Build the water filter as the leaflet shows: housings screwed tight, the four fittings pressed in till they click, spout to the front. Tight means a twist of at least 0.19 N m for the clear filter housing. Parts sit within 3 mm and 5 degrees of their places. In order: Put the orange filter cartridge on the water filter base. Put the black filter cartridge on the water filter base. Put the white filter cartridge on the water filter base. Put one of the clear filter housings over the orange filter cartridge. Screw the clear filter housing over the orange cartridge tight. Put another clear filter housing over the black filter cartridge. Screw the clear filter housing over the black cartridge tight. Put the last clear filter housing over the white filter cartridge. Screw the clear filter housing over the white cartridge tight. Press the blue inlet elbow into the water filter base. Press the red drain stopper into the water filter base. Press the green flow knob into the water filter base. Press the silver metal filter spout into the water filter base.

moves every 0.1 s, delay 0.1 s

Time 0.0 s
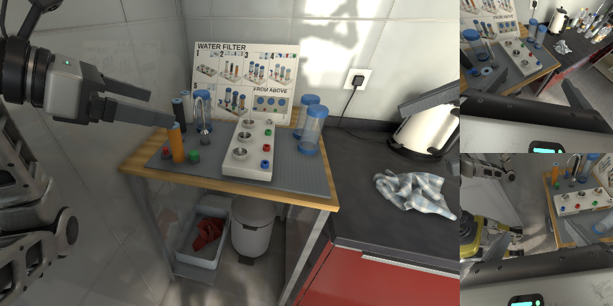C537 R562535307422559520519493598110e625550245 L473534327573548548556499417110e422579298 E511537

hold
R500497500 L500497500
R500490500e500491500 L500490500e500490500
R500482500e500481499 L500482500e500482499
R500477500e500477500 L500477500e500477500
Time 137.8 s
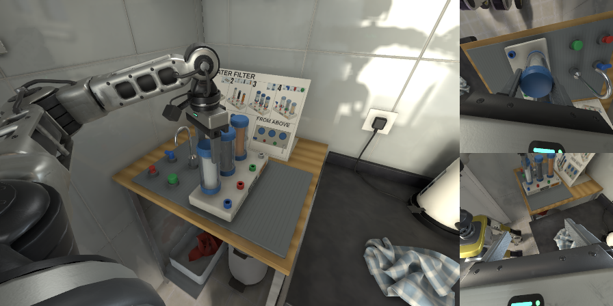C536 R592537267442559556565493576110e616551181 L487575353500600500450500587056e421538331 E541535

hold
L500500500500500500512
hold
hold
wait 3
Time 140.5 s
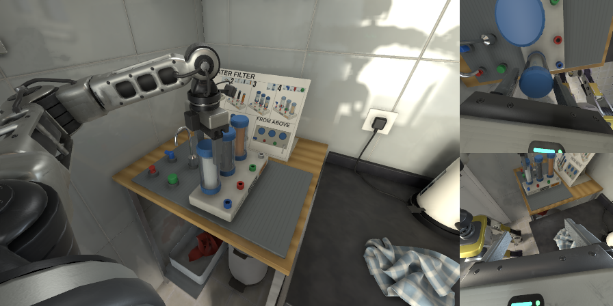C536 R592537267442559556565493576110e616551181 L487575353500600500575500434068e421537331 E541535

L500500500500445500500
L500500500500445500500
L500500500500445500500
L500500500500444500500
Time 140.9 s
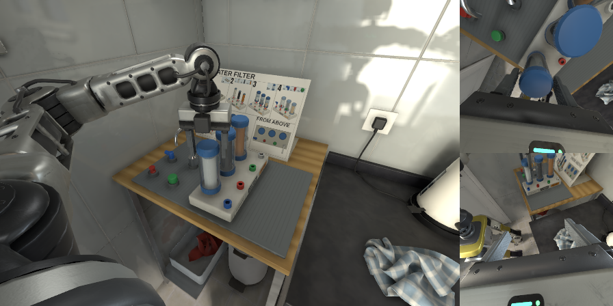C536 R592537267442559556565493576110e616551181 L487575353500600500599500510068e421538331 E541535

L500500500500444500500e499497500
L500500500500445500500
L500500500500445500500
L500501500500445500500
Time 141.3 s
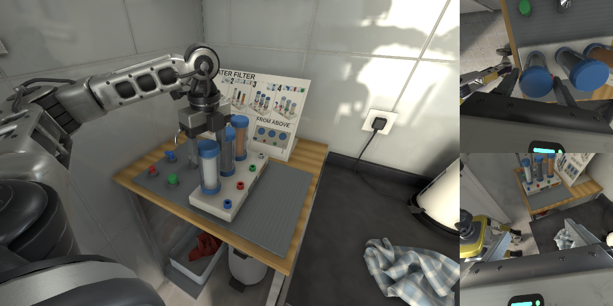C536 R592538267442559556565493576110e616551181 L487575353500600500559500580068e421537331 E541535

L500500500500446500500
L500500500500463500500
hold
L501500500500498500500
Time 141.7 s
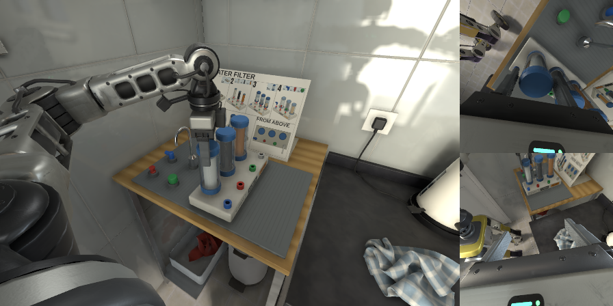C536 R592538267442559556565493576110e616551181 L487575353500600500500500600068e421538331 E541535

L501500500500500500483
L500500500
hold
hold
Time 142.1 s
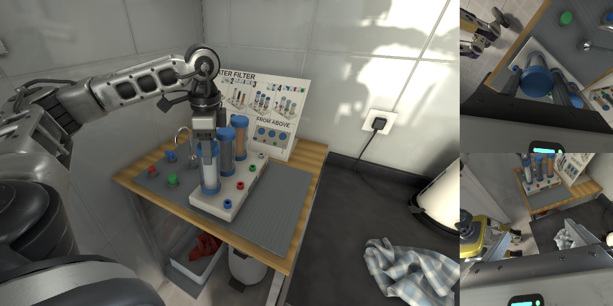C536 R592538267442559556565493576110e616551181 L487575353500600500499500600056e421538331 E541535

L500500500500502500500
L500500500500519500500
L500500500500540500500
L500500500500552500500
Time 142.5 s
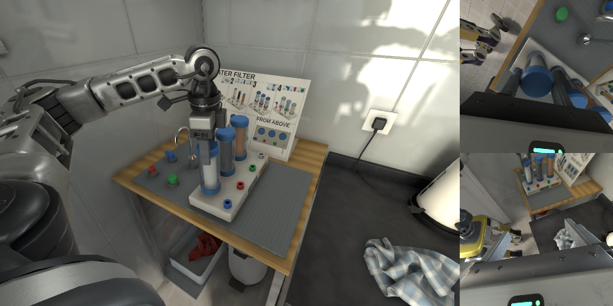C536 R592538267442559556565493576110e616551181 L488575353500600500528500596056e421538331 E541535

L500500501500555500500
Re501500500 L500500501500555500500e499497500
L500500501500555500500
L500500501500555500500
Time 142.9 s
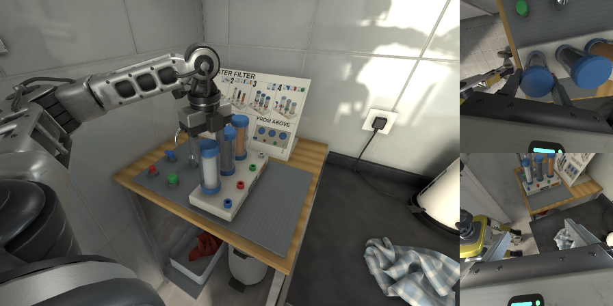C536 R592536267442560556565492576110e616550181 L487574353500600500590500544056e421536331 E541535

L500500501500555500500
L500500501500556500500
L501500501500556500500
L501500501500555500500
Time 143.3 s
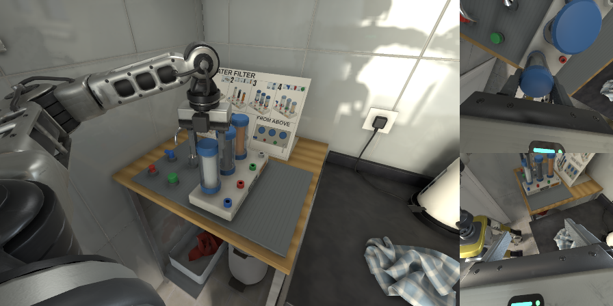C536 R592536267442559556565492576110e617550181 L487574353500600500593500463056e421537331 E541535

L501500501500555500500
L501500501500555500500
L501500501500555500500e500497501
L502500501500556500500
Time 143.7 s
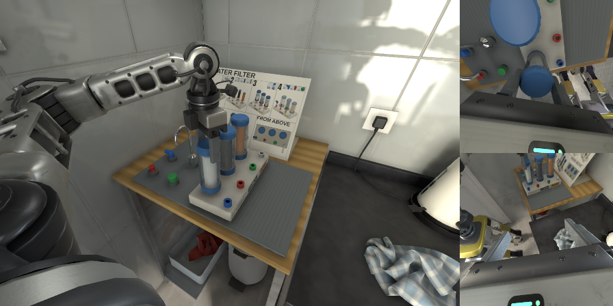C536 R592537267442559556565493576110e617550181 L487575353500600500537500407056e421537331 E541535

L502500501500556500500
L502500501500555500500
L502500500500555500500
L502500500500555500500
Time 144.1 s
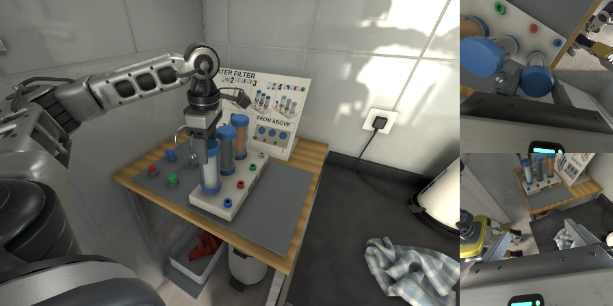C536 R592537267442559556565492576110e616550181 L487575353500600500456500410056e421537331 E541535

L502500500500556500500
L502500500500556500500
L502500499500555500500
L501500499500555500500
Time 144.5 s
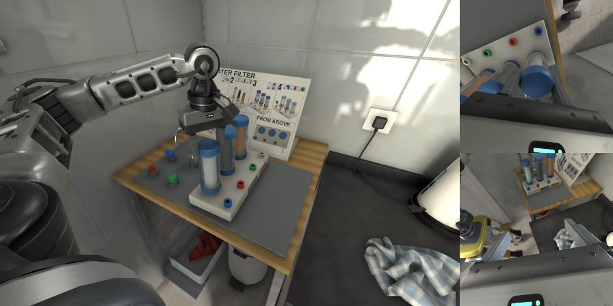C536 R592537267442559556565493576110e616550181 L487575354500600500404500471056e421537331 E541535

L501500499500556500500e498497500
L501500499500556500500
L501500499500555500500
L500500499500555500500
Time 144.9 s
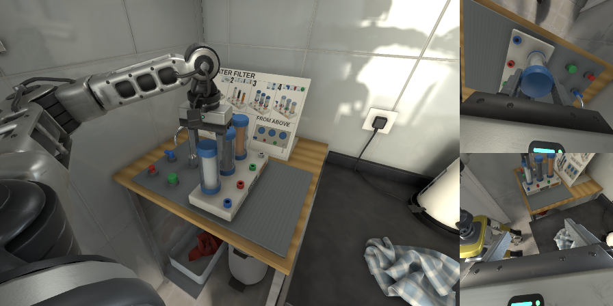C536 R592537267442559556565493576110e616550181 L487575353500600500414500551056e421537331 E541535

L500500499500554500500
L500500499500537500500
L500500500500515500500
hold
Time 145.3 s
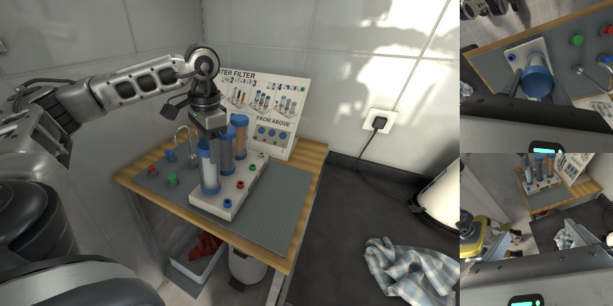C536 R592537267442559556565493576110e616550181 L487575353500600500452500588056e421537331 E541535

hold
L500500500500500500512
hold
hold
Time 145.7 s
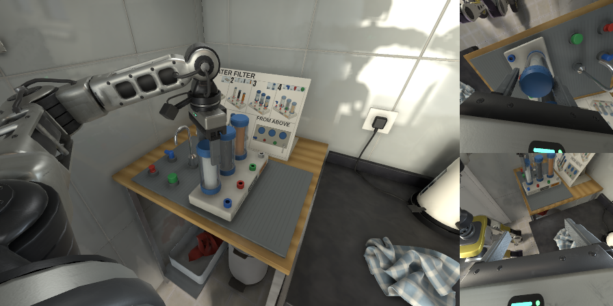C536 R592537267442559556565493576110e616550181 L487575353500600500453500588068e421537331 E541535

hold
L500500500500498500500
L500500500500481500500
L500500500500460500500
L500500500500448500500
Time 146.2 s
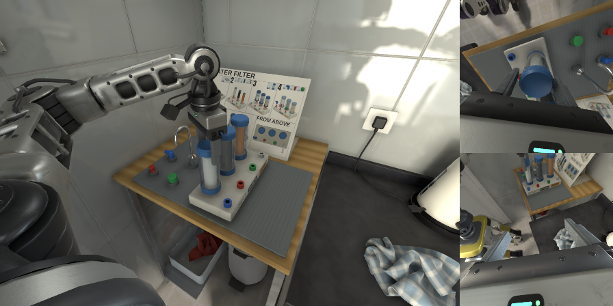C536 R592537267442559556565493576110e616550181 L487575353500600500429500570068e421537331 E541535

L500500500500445500500
L500500500500445500500
L500500500500445500500e498497500
L500500500500445500500
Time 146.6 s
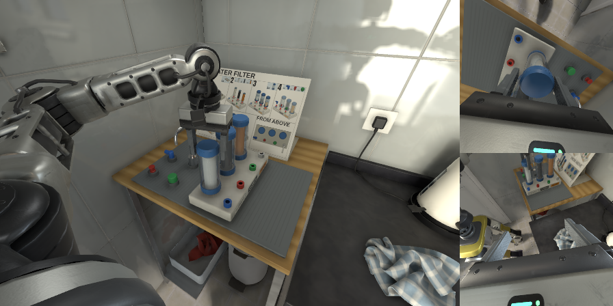C536 R592537267442559556565493576110e616550181 L488575353500600500400500506068e421537331 E541535

L500499500500445499500
L500500500500445499500
L500500500500444500500
L500500500500444500500
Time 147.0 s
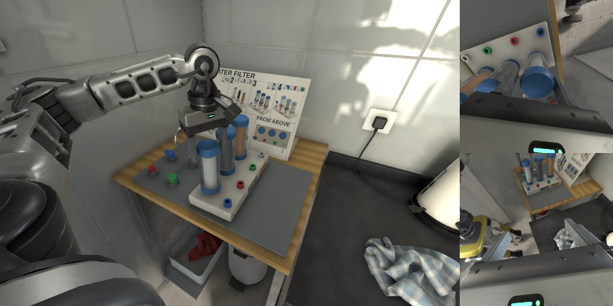C536 R592537267442559556565493576110e616550181 L487575353500600500428500431068e421537331 E541535

L500500500500445500500
L500500500500445500500
L500500500500445500500
L500500500500445500500e498497500
